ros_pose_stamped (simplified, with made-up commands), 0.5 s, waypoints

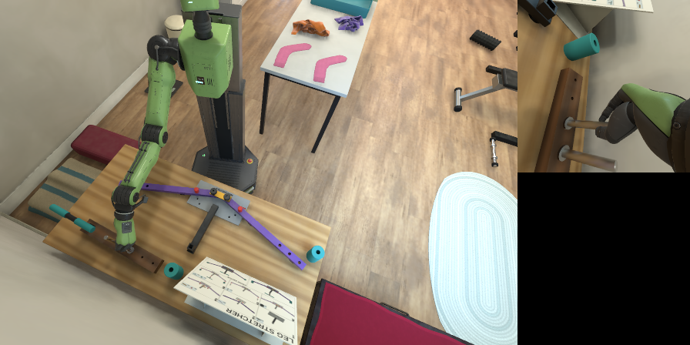R 769 -230 131, 35 -51 -79, 82 57 0, 2, tips 16 33 124, 17 57 126, 6 44 72, -10 40 64. Base. Camera 923 276 1139, -48 -1 -88, -11 99 5
pose: {position: {x: 0.7688, y: -0.2297, z: 0.1309}, orientation: {x: 0.436, y: 0.839, z: -0.151, w: 0.289}}
gripper: {position: 0.0019}
thumb: {thumb_x: 0.0156, thumb_y: 0.0334, thumb_z: 0.1239}
index: {index_x: 0.0173, index_y: 0.0570, index_z: 0.1255}
middle: {middle_x: 0.0061, middle_y: 0.0435, middle_z: 0.0719}
ring: {ring_x: -0.0099, ring_y: 0.0403, ring_z: 0.0636}
base: {forward: 0.0000, left: 0.0000, turn_left: 0.000}

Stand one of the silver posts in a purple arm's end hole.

pose: {position: {x: 0.7490, y: -0.2359, z: 0.1762}, orientation: {x: 0.451, y: 0.834, z: -0.151, w: 0.281}}
gripper: {position: 0.0000}
thumb: {thumb_x: 0.0192, thumb_y: 0.0649, thumb_z: 0.1094}
index: {index_x: 0.0233, index_y: 0.0230, index_z: 0.1065}
middle: {middle_x: 0.0062, middle_y: 0.0436, middle_z: 0.0673}
ring: {ring_x: -0.0099, ring_y: 0.0404, ring_z: 0.0590}
